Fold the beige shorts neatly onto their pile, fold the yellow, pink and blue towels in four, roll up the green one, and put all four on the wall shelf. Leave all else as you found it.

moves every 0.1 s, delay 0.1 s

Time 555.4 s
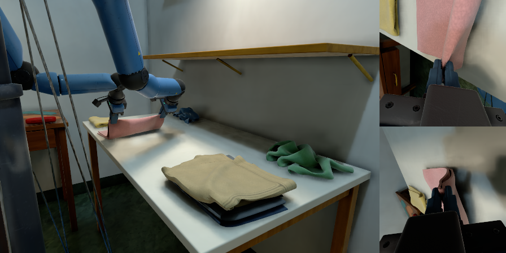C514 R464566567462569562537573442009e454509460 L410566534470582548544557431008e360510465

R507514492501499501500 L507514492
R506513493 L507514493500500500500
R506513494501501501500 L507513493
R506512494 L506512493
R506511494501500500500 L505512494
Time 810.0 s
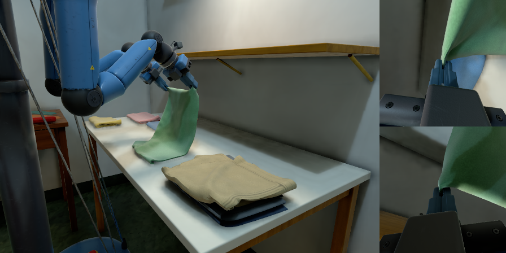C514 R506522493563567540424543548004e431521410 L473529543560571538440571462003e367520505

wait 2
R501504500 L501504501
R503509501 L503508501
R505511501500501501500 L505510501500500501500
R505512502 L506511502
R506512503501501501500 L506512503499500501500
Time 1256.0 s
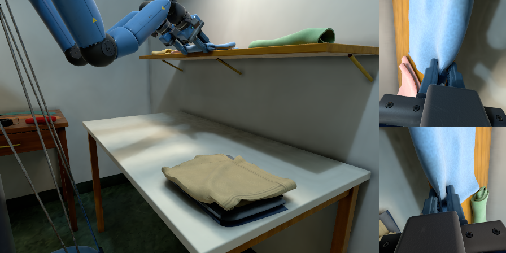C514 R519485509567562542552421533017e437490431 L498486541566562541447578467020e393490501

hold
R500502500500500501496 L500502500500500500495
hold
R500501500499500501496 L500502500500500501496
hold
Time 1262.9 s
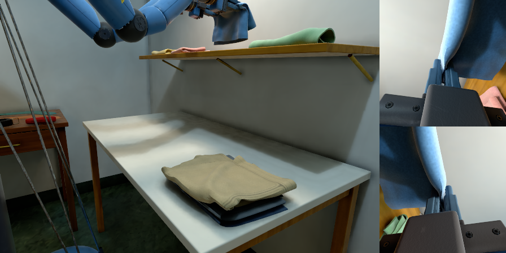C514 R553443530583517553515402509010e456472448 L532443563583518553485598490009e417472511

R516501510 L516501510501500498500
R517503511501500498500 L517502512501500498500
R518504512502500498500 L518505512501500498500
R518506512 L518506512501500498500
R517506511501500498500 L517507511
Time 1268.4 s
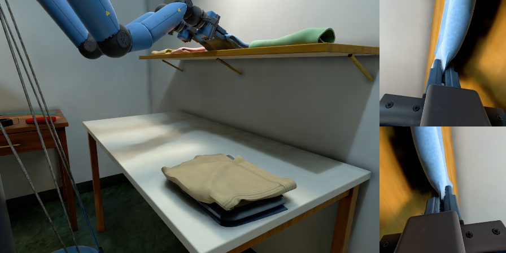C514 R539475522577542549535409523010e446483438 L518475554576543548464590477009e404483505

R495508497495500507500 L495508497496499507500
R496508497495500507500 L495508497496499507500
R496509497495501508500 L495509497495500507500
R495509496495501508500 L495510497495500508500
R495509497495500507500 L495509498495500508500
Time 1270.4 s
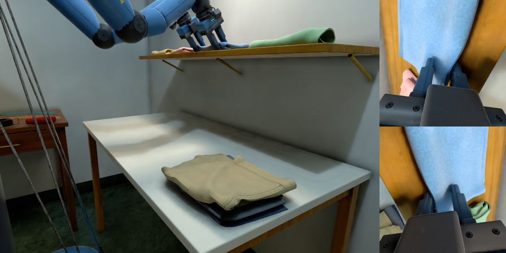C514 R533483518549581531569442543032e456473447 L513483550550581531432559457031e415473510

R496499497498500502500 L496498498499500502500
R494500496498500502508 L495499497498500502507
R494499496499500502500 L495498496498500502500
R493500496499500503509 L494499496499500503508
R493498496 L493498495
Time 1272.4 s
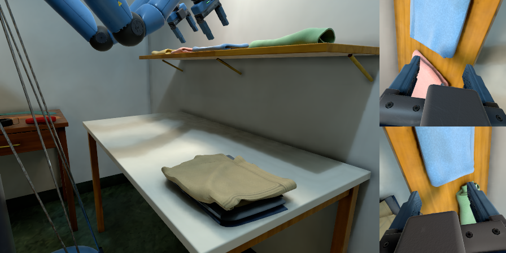C514 R529469507553578533566437542080e455475444 L501469552553578534434563458079e412476511

R509489494501500499500 L497489511
hold
hold
hold
hold
L500500500
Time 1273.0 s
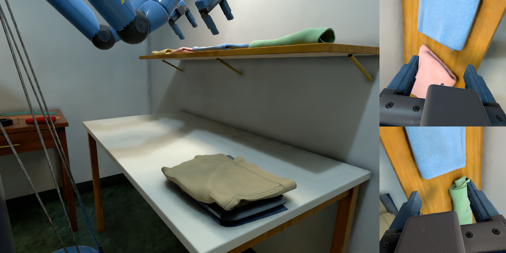C514 R533465505554577534565436541080e458474444 L500465555554577534435564459079e413474514

hold
hold
hold
R491499490501500499500 L487499496501500498503
R482498480501500498505 L474498491501500498506
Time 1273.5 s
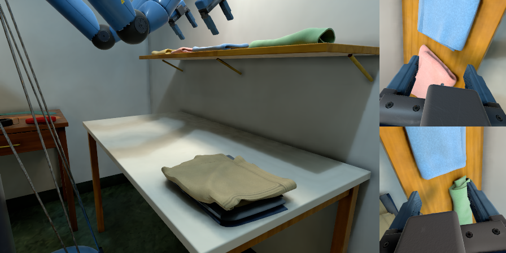C514 R532465504554577534565436541080e458474443 L499465555554577534435564459079e413474514

R474496472502500497500 L464497488502500498500
R470495468502500497508 L459496486502500497507
R468496465502501497500 L456496485502500496500
R468497464502501497506 L455497485502500497503
R469498466502500497500 L456498485502500497500
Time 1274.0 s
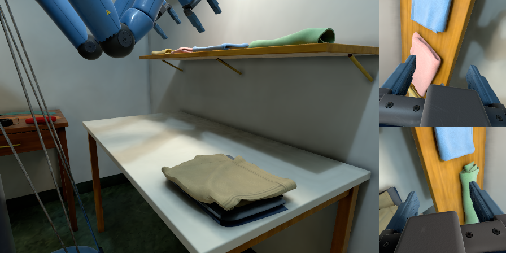C514 R517463488559572537561431538092e449484434 L478463549559572537440570461092e401484510

R471498468502500497500 L459498486502500497500
R474498472501500498500 L464498488502500498500
R479497477501500498500 L471498491
R488498487 L483499495
R497500496 L495500499500500500500
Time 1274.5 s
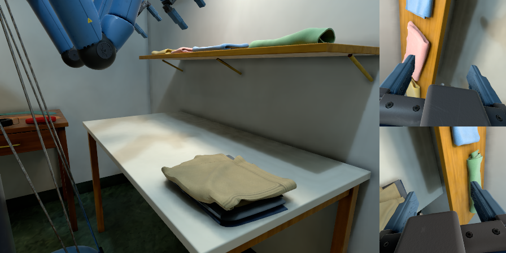C514 R503462473562568540557426536092e438492424 L459462542562568539442573464092e387492505

hold
hold
hold
hold
R498499499
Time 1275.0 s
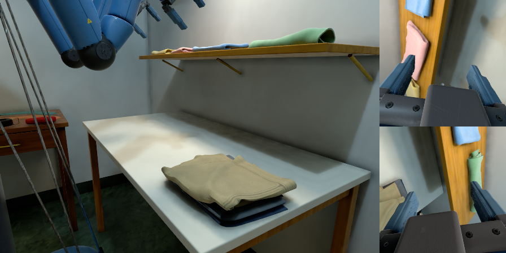C514 R503462473562568539558427536092e438492423 L459463543562568539442573464092e386492505

L499499499
hold
hold
hold
hold
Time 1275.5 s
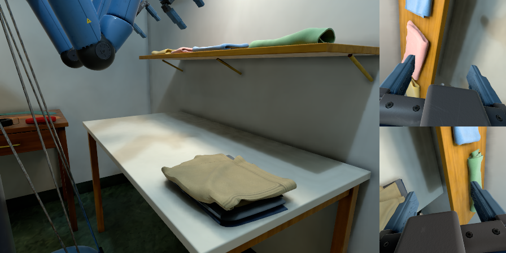C514 R503462473562568539558427536092e438492423 L459462542562568539442573464092e386492504

hold
hold
hold
hold
hold
hold
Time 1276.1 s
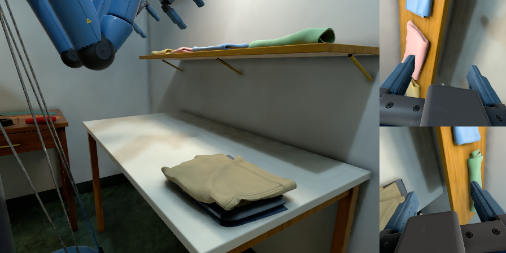C514 R503462472562568539558427536092e438492423 L459462542562568539442573464092e386492505

hold
hold
hold
hold
hold
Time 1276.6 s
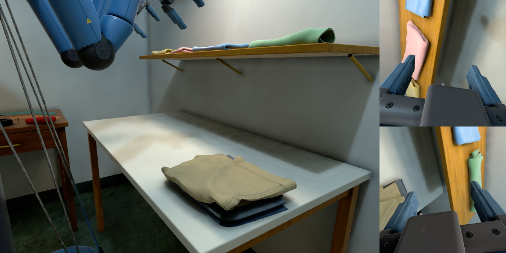C514 R503462472562568539558427536092e438492423 L459462542562568539442573464092e386492505

done
